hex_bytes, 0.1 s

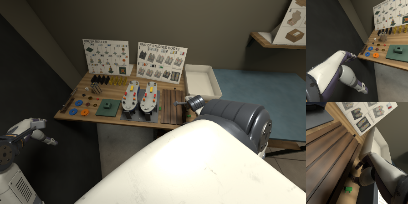R 250 630 407, 16 99 -1, 9 0 100, 13, tips 15 27 125, 15 66 126, 6 44 75, -10 40 66, -22 39 60. L -437 418 147, -4 98 20, 69 18 -70, 96, tips 15 12 123, 21 -106 124, 4 -106 125, -13 -107 122, -28 -104 102. Base. Head -40 54. Camera 672, 0 81 58, 100 0 0

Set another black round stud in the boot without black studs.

7F07EE8557F585F7F0DCA800800800800800800800800800800800800800800800800800800800800800000800800800800800800800800800800800800800800800800800800800800
